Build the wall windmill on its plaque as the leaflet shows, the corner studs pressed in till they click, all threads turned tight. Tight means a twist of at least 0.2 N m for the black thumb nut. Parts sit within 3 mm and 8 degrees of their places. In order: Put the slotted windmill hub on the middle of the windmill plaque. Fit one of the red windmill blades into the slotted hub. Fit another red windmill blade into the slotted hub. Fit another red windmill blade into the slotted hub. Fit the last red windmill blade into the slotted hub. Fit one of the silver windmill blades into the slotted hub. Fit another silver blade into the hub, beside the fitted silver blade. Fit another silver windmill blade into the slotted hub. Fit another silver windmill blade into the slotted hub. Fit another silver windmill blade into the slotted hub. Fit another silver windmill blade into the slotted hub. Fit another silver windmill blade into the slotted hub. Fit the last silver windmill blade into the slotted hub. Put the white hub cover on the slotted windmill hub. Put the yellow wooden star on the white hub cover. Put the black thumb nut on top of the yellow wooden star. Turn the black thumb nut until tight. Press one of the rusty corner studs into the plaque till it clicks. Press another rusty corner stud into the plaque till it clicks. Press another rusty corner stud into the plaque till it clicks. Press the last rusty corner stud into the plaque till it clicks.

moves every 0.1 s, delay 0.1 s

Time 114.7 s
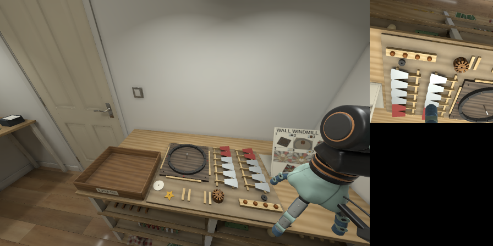C530 R571587289501600500413501549142t500418647i571541647m429541647e550511206 E529530

hold
R500498500
R500491500e500492500
R500483500e500483500
R501477501e500478500
R501473501500500500500e500478499
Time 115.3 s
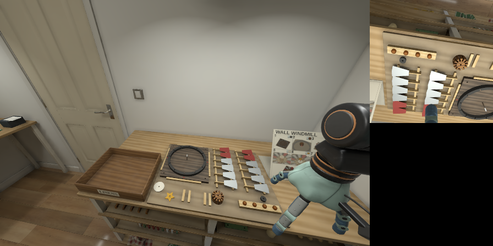C530 R572586289501600500413501549142t500418647i571541647m429541647e550513206 E529530

R500475501e500478499
R500477500e500477500
R500480501500500500500e500477500
R500480501e499477500
R500481500e499477500
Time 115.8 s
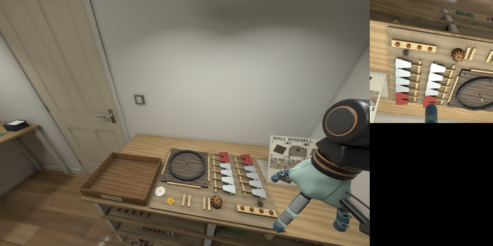C530 R572585290501600500413501549142t500418647i571541647m429541647e550512206 E529530

R500485500e499477501
R500492499e500480502
R500499499
hold
hold
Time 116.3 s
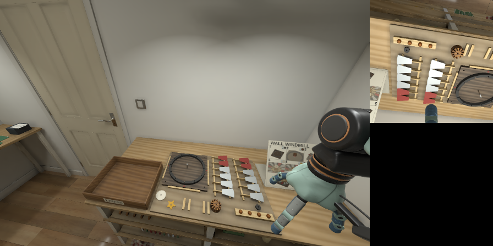C530 R572589290501600500413501549142t500418647i571541647m429541647e550511206 E529530

R498497498500500500500
hold
R502500502t500509500i492495500m508495500
R503501499t500512500i490494500m510494500
R505503496500499500500t500511500i490495500m510495500
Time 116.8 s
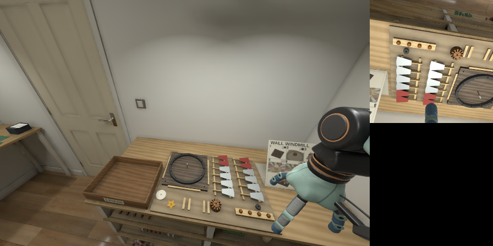C530 R572588290501600500413501549137t500423647i566538647m434538647e550511207 E529530

R508505495t500508499i491495499m509495499
R512508494500498500500t500506500i491495500m509495500
R517512492500497500500t500505500i491494500m509494500
R521515489500496500500t500506500i490494500m510494500
R523516487500496500500t500507500i490494500m510494500
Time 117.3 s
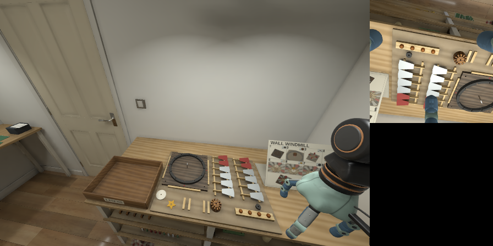C530 R580594286500600499411500545103t500437647i550529647m450529647e550511207 E529530

R524517487500496499500t500508500i490495500m510495500
R526519487500496499500t500508500i490494500m510494500
R526519486500496500500t500508500i496498500m504498500
R526519486500496500500t500508500i496497500m504497500
R526518486500496499500t500508500
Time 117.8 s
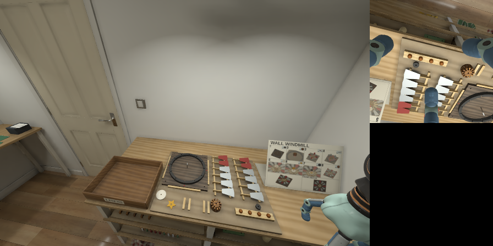C530 R593603279499600500408500538079t500448647i539523647m461523647e550511209 E529530

R526518486500496499500t500502500i495497499m505497499
R526519486500495499500t500515497i479488494m522488494
R526519486500495499500t500503499i496498499m504498499
R524517487500496500500t500502500i505503501m495503501
R522515488500497500500
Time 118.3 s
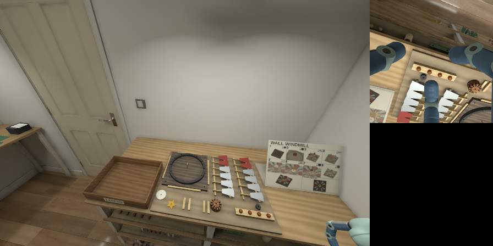C530 R607614271500600500405500530054t500459645i528516645m473516645e554511214 E529530

R519514490500497499500
R515511492500497499500
R512509494
R508506496
R504503498
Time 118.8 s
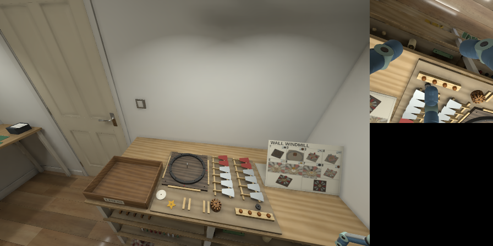C530 R616620267499600500403500526070t500457646i537521647m463521647e559512218 E529530

R501501499500499500500
R500500499
hold
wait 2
B502503503
B504508507
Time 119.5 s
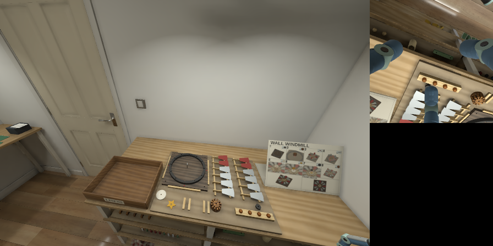C530 R616621266499600500403499525070t500457646i537521647m463521647e560512219 E529530

B506513510
B509518514
B511522517
R500500501 B512526521
B514529524
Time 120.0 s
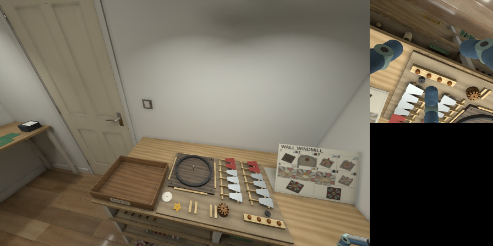C530 R616621266499600500403499525070t500457646i537521647m463521647e559513219 E529530

B515531526
B516534527
B517536528
B518537530
B518538531
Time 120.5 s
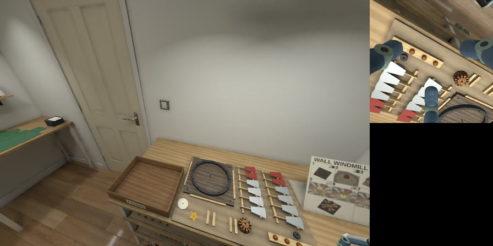C530 R616621266499600500403500525070t500457646i537521647m463521647e558512221 E529530

B518538531
B517537529
B517535528
B516533527
B515531526
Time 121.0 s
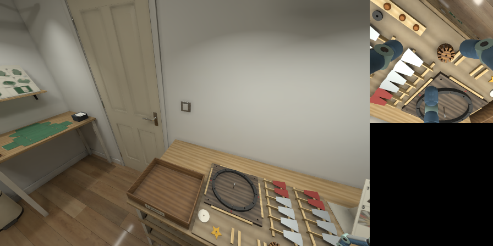C530 R616621266500600500403500525070t500457646i537521647m463521647e559512220 E529530

B513528522
B512524519
B510521517
B508516513
B506512510
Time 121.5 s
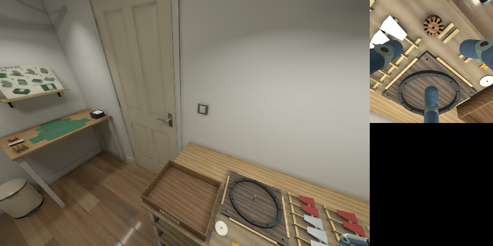C530 R616621266500600500403500525070t500457646i537521647m463521647e560512218 E529530

B503507506
hold
hold
hold
hold
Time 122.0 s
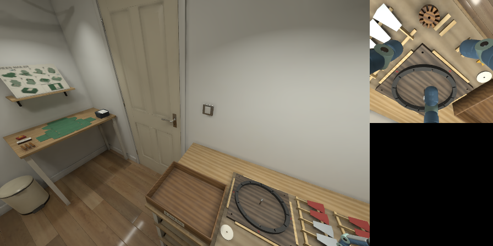C530 R616621266500600500403500525070t500457646i537521647m463521647e560512219 E529530

hold
hold
hold
E497501
E479510
E449524
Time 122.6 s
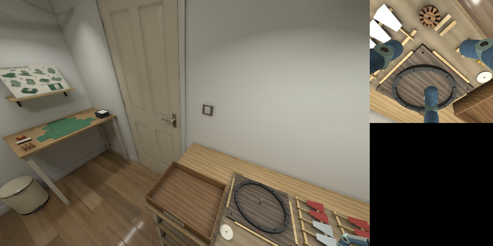C530 R616620267499600500403500524070t500457646i537521647m463521647e560512219 E529531

E415541
E390553
E381557
E391552
E417539
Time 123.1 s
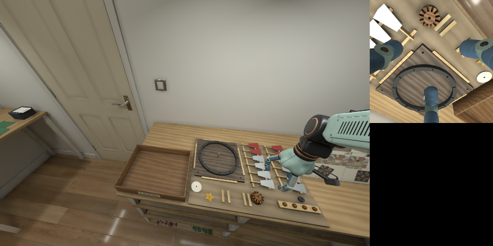C542 R589616314500600500402500482070t500457646i537521647m463521647e557508247 E505542

hold
hold
hold
hold
hold
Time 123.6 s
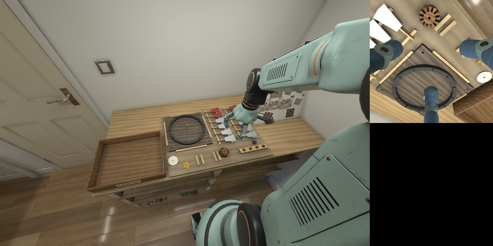C550 R561613337500600500411500455070t500457646i537521647m463521647e550505264 E488550

hold
hold
R500506500500501500500
R500515500500503500500
R500529500500506500500
R500540501500509500500
